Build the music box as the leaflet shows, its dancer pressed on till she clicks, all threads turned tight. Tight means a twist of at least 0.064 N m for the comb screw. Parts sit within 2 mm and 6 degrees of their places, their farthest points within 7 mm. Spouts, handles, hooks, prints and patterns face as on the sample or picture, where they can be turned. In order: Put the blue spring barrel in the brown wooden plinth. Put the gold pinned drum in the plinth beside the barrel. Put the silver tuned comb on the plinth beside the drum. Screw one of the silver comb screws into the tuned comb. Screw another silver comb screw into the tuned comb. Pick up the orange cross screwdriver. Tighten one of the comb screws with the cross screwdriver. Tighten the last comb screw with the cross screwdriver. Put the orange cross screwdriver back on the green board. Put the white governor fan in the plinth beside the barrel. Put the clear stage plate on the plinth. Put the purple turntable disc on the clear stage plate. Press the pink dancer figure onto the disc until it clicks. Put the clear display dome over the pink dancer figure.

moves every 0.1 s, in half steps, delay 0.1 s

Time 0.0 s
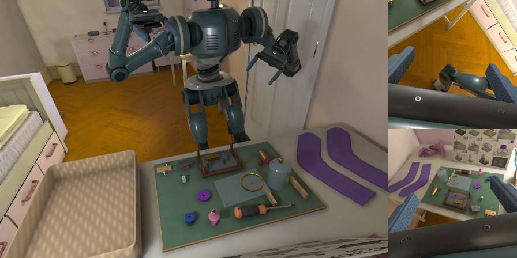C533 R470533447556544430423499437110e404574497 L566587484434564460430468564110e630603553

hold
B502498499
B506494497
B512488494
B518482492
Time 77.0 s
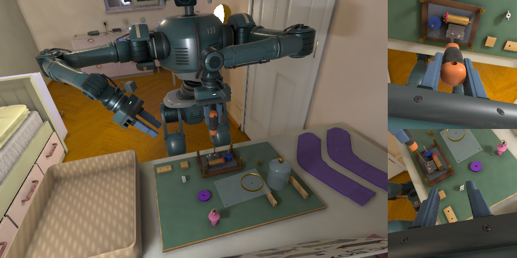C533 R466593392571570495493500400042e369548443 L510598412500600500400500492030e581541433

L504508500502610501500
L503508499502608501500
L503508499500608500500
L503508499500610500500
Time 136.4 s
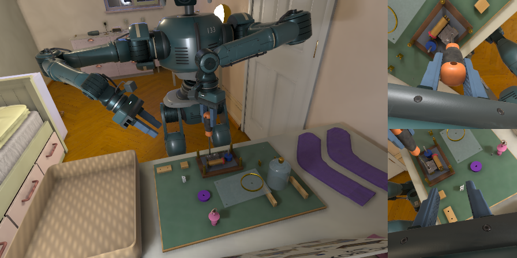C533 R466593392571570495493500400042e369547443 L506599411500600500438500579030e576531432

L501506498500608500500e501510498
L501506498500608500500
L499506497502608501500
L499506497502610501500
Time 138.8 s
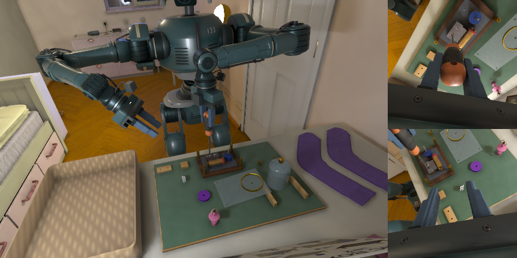C533 R466593391571570495493500400042e369547443 L505598410501600500567499426030e576539431

L503500499500392500500
L503498499498392499500e499484502
L501500498498392499500
L502500501500394500500
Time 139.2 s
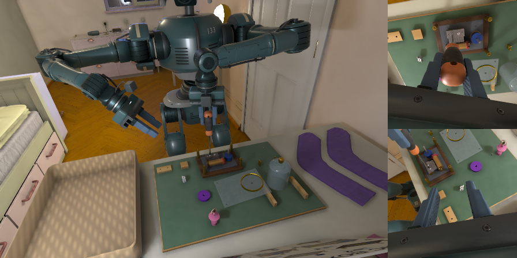C533 R466593391571570495493500400042e369547443 L506598410501600500600499496030e576537431

L502500501499394502500
L502500501500392500500
L502500501500392500500e501484503
L502500501498392499500
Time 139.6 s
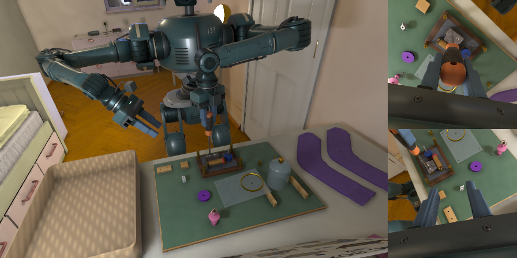C533 R466593391571570495493500400042e369547443 L506598410500600501572499569030e577535432

L501498503498392499500
L501500503500392500500
L501500503500392500500
L501500503500392500500
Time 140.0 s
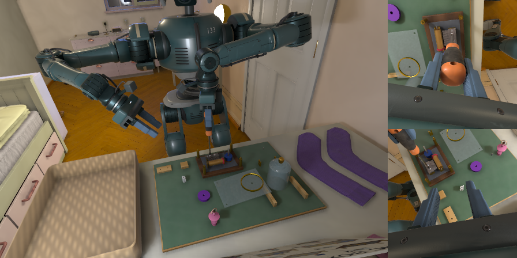C533 R466593391571570495493500400042e369547443 L506598410500600501500499600030e576532432

L499500502498394499500e496482502
L500500500498394499500
L499498502500392500500
L499498502500392500500
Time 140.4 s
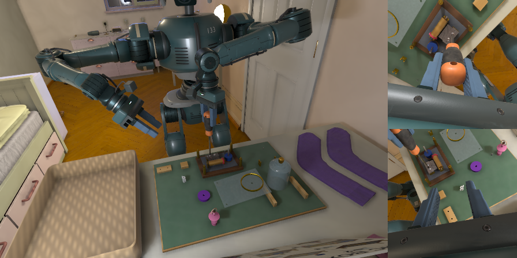C533 R466593391571570495493500400042e369547443 L506598411500600500429500570030e576529433

L497500501498392499500
L497500501498392499500e489478503
L497500501500392500500
L498500499500392500500
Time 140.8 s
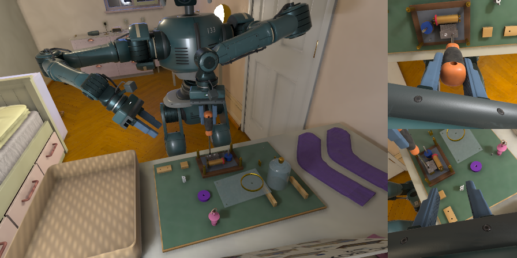C533 R466593391571570495493500400042e369547443 L506598411500600500400500497030e575526433

L498500499498400499500
L501498498498438499500
L500498500499478502500
hold
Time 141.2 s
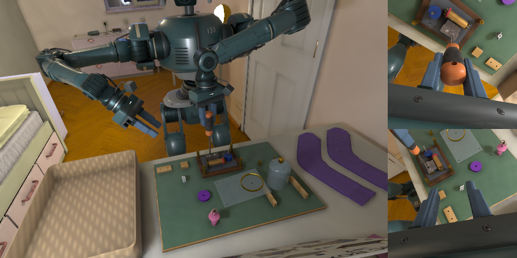C533 R466593391571570495493500400042e369547443 L505598411500600499418500443030e573522434

L500500500500500500500
hold
hold
L500502500
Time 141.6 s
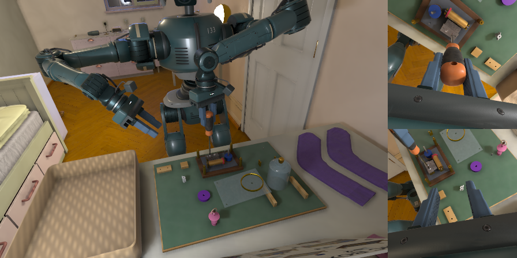C533 R466593391571570495493500400042e369547443 L505598411500600499418499443030e573522434

L500504500
L500506500
L500506500
L500508500500506500500
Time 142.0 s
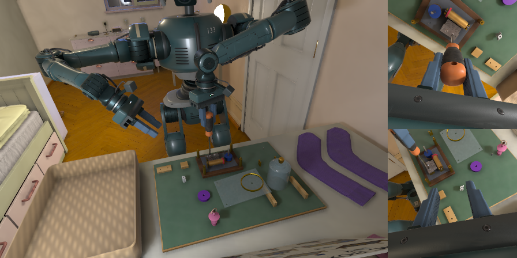C533 R466593391571570495493500400042e369547443 L505599411500600500418500443030e573523433

L500510500500536500500
L502508501500568500500
L502508501500582500500
L502508501502586501500
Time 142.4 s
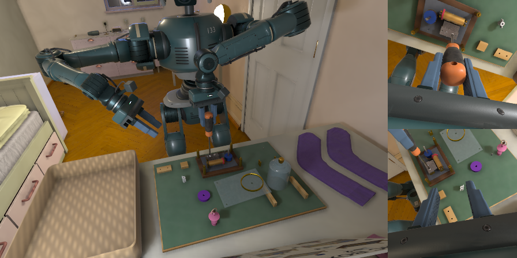C533 R466593392571570495493500400042e369547443 L505599411500600499404500473030e574524433

L503508499502588501500e506512499
L503508499502586501500
L502508501500586500500
L502508501500588500500
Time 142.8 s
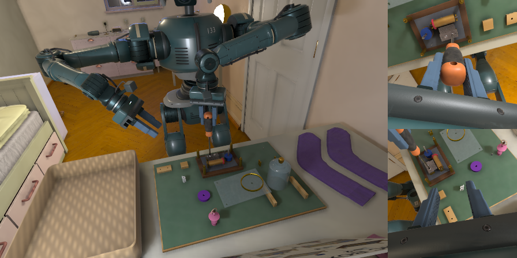C533 R466593392571570495493500400042e369547443 L506599411500600500406500535030e575527433

L501508498502588501500
L501508498502586501500
L501508498500586500500
L501508498500588500500
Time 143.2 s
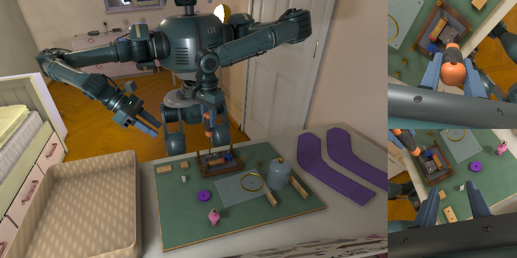C533 R466593392571570495493500400042e369547443 L506599411500600500446500584030e576530432

L501508498502588501500
L501508498502586501500
L500508500500586500500
L500508500500588500500
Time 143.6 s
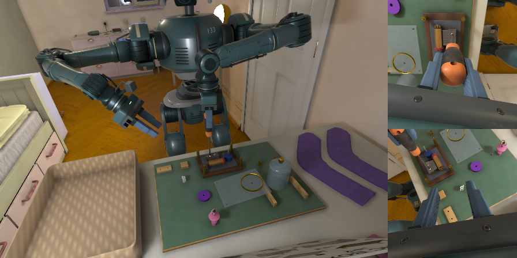C533 R466593392571570495493500400042e369547443 L506599410500600500507500600030e576532432

L499508497500588500500
L499508497502588501500e497506498
L498508499502588501500
L498508499500586500500
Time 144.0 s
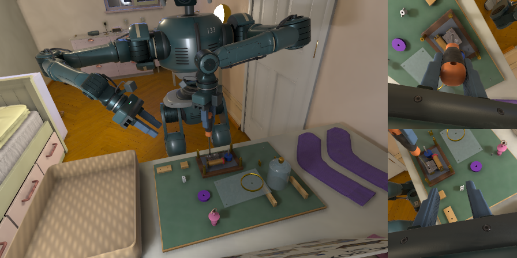C533 R466593392571570495493500400042e369547443 L506599410500600501565499576030e576534432

L498508499500586500500
L500508500502588501500
L500506500502588501500
L499506502500586500500
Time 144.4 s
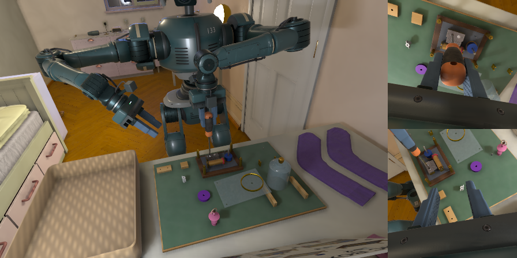C533 R466593392571570495493500400042e369547443 L506599410501600501598499522030e576536431

L497506501500586500500
L497506501500588500500
L497506501502588501500
L499506502502586501500
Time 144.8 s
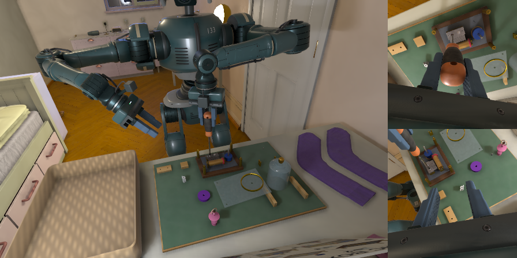C533 R466593392571570495493500400042e369547443 L505599410501600500592499460030e576537431

L500500500500492500500
hold
hold
hold
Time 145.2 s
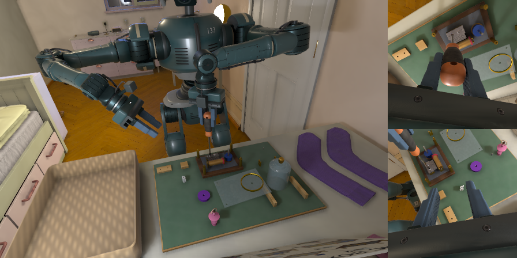C533 R466593391571570495493500400042e369547443 L505599410501600500590499456030e576538431

hold
L500488500500504500500
L500480500500500500500
L500484500500464500500
L500494500500424500500
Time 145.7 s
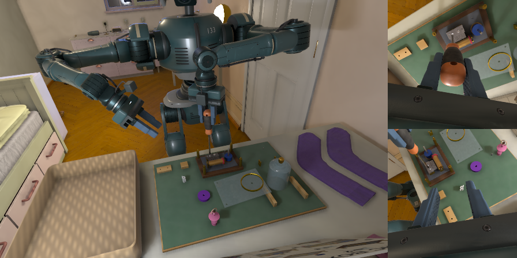C533 R466593391571570495493500400042e369547443 L505596410501600500591499459030e576537431

L500498500500406500500
L500500500500402500500e499486502
L500500500500402500500
L500500500500402500500
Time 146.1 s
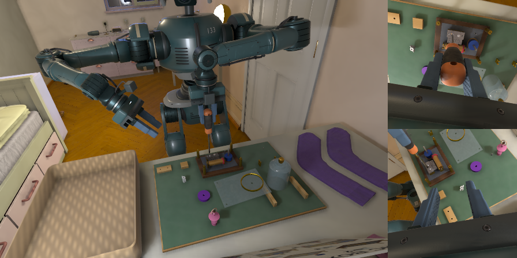C533 R466593391571570495493500400042e369547443 L505596410501600501596499526030e576535431

L500500500500404500500
L500500500500402500500
L500500500500402500500e502484504
L500500500500402500500
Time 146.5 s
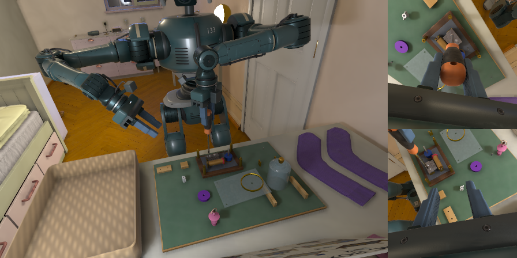C533 R466593391571570495493500400042e369547443 L505596410499600502554499584030e576533432

L500498500499402502500
L500500500498402499500
R502498501494494501500 L501500498500402500500
R505496503488488504500 L500500500500402500500
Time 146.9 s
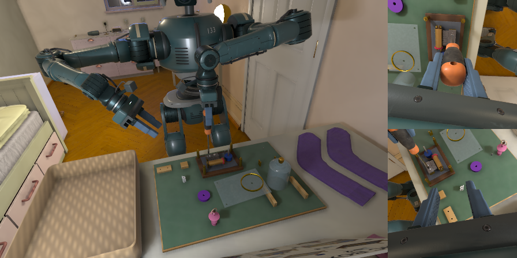C533 R466593391571570495494500400042e369547443 L505596410499600501485499599030e576530432

R510494506479478508500 L502500501500402500500e500482504
R514492508469468512500 L500498500500410500500
R516490512462458516500 L500486500500444500500
R519488512458454519500 L499472497500478500500
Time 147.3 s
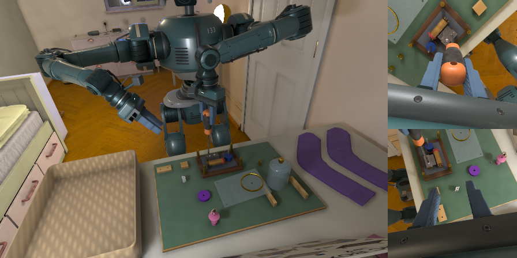C533 R468591393567574495514482403042e370547442 L505596410498600500426498568030e576527433

R520488510455452519500 L500450493
R519488512456452518500 L500438488500494500500
R519486512456452518500 L498452487502478504500
R520486510455452517500 L496474491505462508500
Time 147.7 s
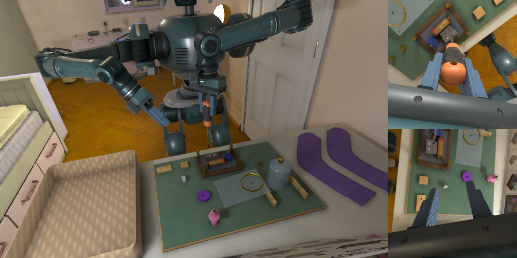C533 R472588395559581493550457425042e373546437 L505585408497600500421498562030e576523434

R520488510455452517500 L498486492505452510500
R518486509456452518500e517484480 L496488491504452509500
R520484510455452519500 L495486490505452508500e506490506
R521486508455452519500 L497486489506452509500e506488506
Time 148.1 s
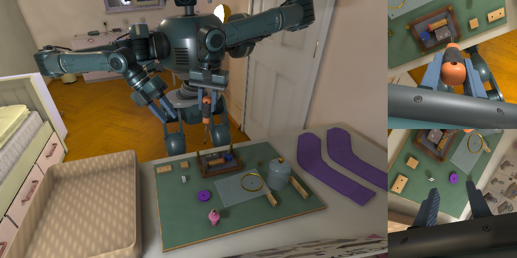C533 R476585397552584485577446466042e376544432 L504582406490600502405490531030e577521436

R521486508456452518500 L498488487505452510500e509490508
R521486508456452518500 L497488486504452509500
R519484507455452517500 L497486486505452508500
R519486507455452517500 L497486486506452509500
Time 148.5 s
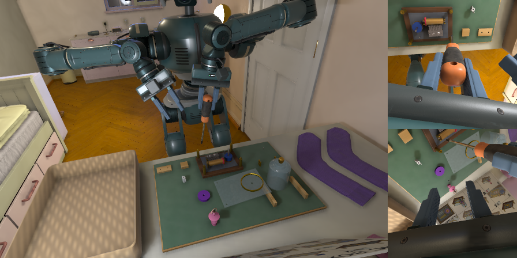C533 R481582399548584474588454514042e380541428 L504579403483599501402483495030e579519437

R519488507456454518500 L498488485505452510500
R520488505456454518500 L498486485504452509500
R518488504456452518500 L498486485505452508500
R518490504456452518500 L496486483506452509500
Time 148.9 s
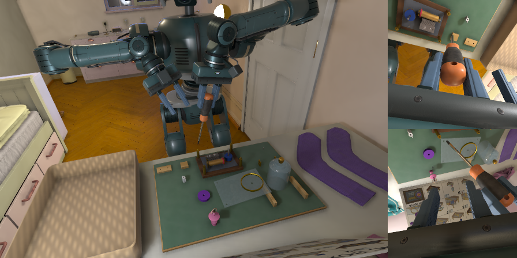C533 R485579400548580464579477557042e383540425 L503576400476597497411477460030e580517438

R517490503455452517500 L496488483505454510500
R517492503456454518500e502494497 L499488486505458508500
R517494503463462515500e505490496 L499490490504468505500
R518494502472470511500 L497494493502478504500
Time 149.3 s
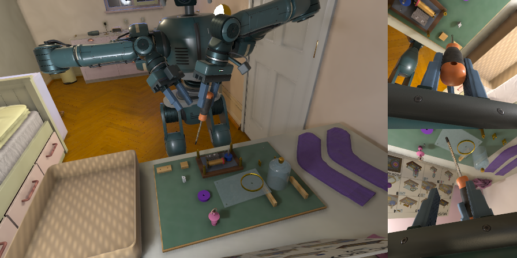C533 R489577401553573457555510583042e384539424 L503573397472596493431475432030e581515440

R527502498485484505500 L499498497
R537512493496496502500
R537524485
R530530481500500500500
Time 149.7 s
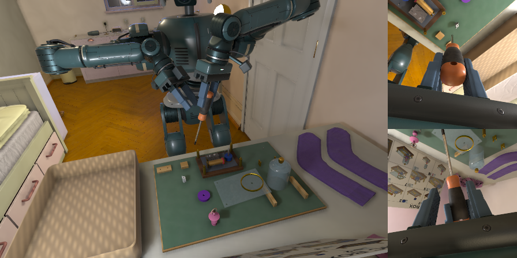C533 R495578400554571455545520587042e389538419 L503573396471595492436474428030e581514440

R520528482
R516524486500500500474
R510512492
hold
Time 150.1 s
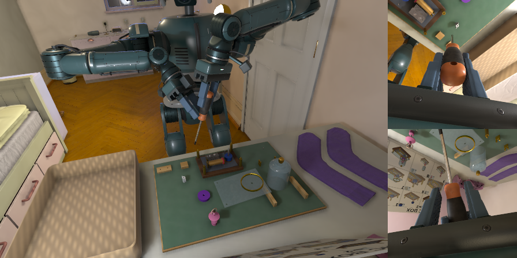C533 R500584397554571455545520587032e394541415 L503573396471595492436474428030e581514440

R500500500
hold
hold
hold
R500500500500500500490
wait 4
L500500500500500500515
hold
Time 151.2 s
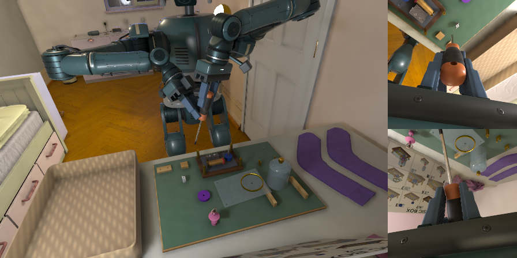C533 R500584396554571455546520587023e395541414 L503573396471595492436475428030e581514440

hold
hold
R500498500 L502492501
L504480500
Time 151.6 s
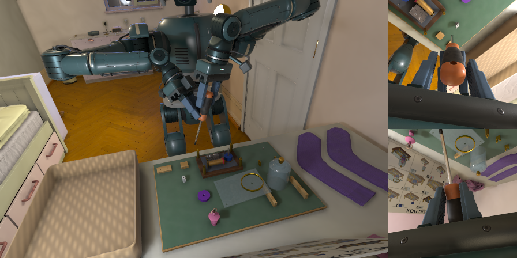C533 R500584396554571455545520587023e395541414 L503573396471595492436475428045e581514440

L511460502
L518434504
R502500497502502501500 L535438505497502498500
R507502493503508502500 L553470505493508496500
